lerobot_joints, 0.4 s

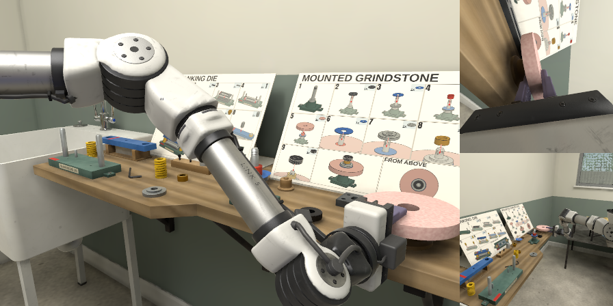R joints 15 94 135 76 164 87 -42, 878 -369 45, 100 7 0, 0 0 100, 20. Torso joints 632. Base. Camera 377 -598 277, 60 77 -23, 79 -62 -2
{"j1.pos": 14.7, "j2.pos": 94.3, "j3.pos": 134.5, "j4.pos": 76.0, "j5.pos": 163.9, "j6.pos": 87.1, "j7.pos": -41.7, "grip.pos": 18, "t1.pos": 632.4, "forward.pos": 0.0, "left.pos": 0.0, "turn_left.pos": 0.0}

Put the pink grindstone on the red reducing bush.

{"j1.pos": 13.7, "j2.pos": 96.8, "j3.pos": 133.3, "j4.pos": 78.6, "j5.pos": 163.1, "j6.pos": 87.8, "j7.pos": -40.9, "grip.pos": 9, "t1.pos": 632.6, "forward.pos": 0.0, "left.pos": 0.0, "turn_left.pos": 0.0}
